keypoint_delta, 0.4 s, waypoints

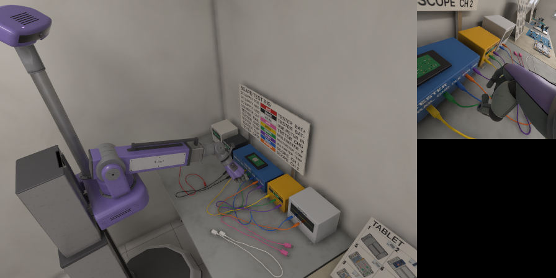R 64 1015 1050, 17 95 26, 63 9 -77, 3, tips 18 32 104, 18 64 105, 6 36 87, -8 32 78, -18 32 71. Base. Camera 1098, -7 57 82, 99 12 0

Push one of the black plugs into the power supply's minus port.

R399492617496504492509499492t500499500i500500500m500500500r500500500l501501500 B500500500
